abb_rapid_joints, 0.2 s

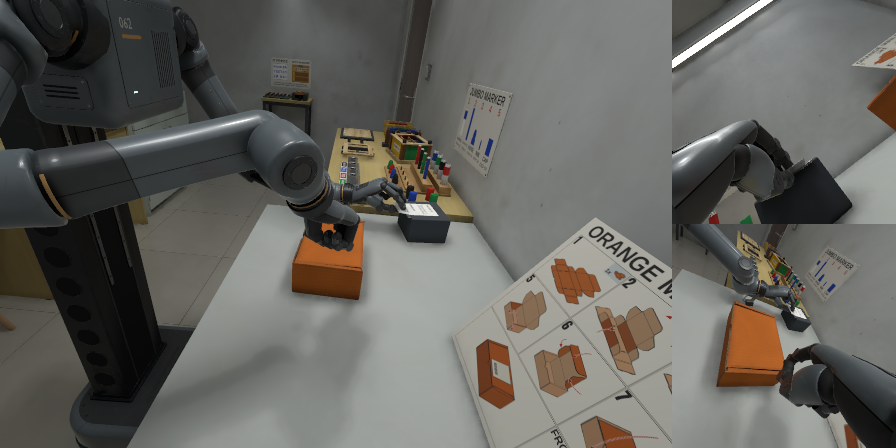R joints 7 58 -14 118 70 -65 -19, 511 -258 938, -1 -1 -100, 63 77 -1, 0, tips 35 77 95, 30 110 121, 6 40 65, -13 37 59. L joints 19 21 -37 79 86 31 -58, 704 105 881, 87 -13 -47, -47 8 -88, 0, tips 17 -41 123, 24 -55 125, 6 -55 124, -13 -41 59. Torso joints 716. Base. Camera 518 -720 1249, 2 88 -47, 100 2 8
T_ROB_R: MoveAbsJ [6.8,58.3,-14.2,118.3,70.2,-64.7,-18.8], vmax, fine, tool0;
T_ROB_R: g_MoveTo 0.0;
T_ROB_R: Set_thumb [35.1,77.2,94.7];
T_ROB_R: Set_index [29.5,109.9,121.0];
T_ROB_R: Set_middle [5.6,40.2,64.9];
T_ROB_R: Set_ring [-13.0,37.5,59.4];
T_ROB_L: MoveAbsJ [19.0,20.8,-37.1,78.7,85.7,30.7,-58.2], vmax, fine, tool0;
T_ROB_L: g_MoveTo 0.0;
T_ROB_L: Set_thumb [16.6,-40.9,122.7];
T_ROB_L: Set_index [24.2,-55.3,124.6];
T_ROB_L: Set_middle [5.6,-54.6,124.4];
T_ROB_L: Set_ring [-13.3,-40.7,58.9];
Set_torso [716.1];
Set_base [0.0,0.0,0.0];

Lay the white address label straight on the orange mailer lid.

T_ROB_R: MoveAbsJ [6.5,58.4,-14.0,118.7,70.1,-64.6,-18.6], vmax, fine, tool0;
T_ROB_R: Set_thumb [35.3,77.5,94.2];
T_ROB_R: Set_index [29.9,109.8,121.1];
T_ROB_R: Set_middle [5.6,40.9,65.1];
T_ROB_R: Set_ring [-12.8,37.4,59.7];
T_ROB_L: MoveAbsJ [15.8,21.4,-34.4,84.7,89.5,28.2,-64.4], vmax, fine, tool0;
T_ROB_L: g_MoveTo 0.6;
T_ROB_L: Set_thumb [17.8,-50.1,119.4];
T_ROB_L: Set_index [23.4,-47.1,121.6];
T_ROB_L: Set_middle [5.6,-48.0,121.3];
T_ROB_L: Set_ring [-13.3,-41.1,57.8];
Set_base [-0.1,0.0,0.0];
